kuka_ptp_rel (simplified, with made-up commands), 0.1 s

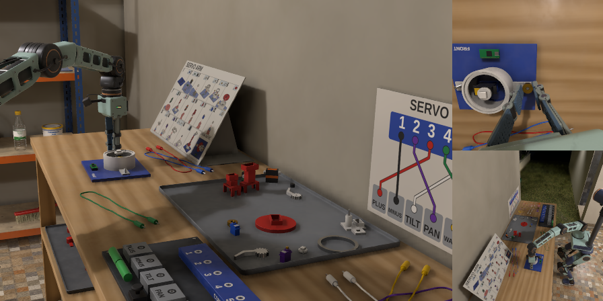R joints -45 66 1 37 -1 77 32, 517 487 46, -1 -1 -100, -23 97 -1, 25. Torso joints 288. Base. Camera 95 -1373 540, 40 88 -25, 91 -40 1

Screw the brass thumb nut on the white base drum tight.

PTP_REL {A1 -0.54, A2 -0.15, A3 -1.73, A4 0.31, A5 1.64, A6 -0.19, A7 11.53}
GRIP(21.8)
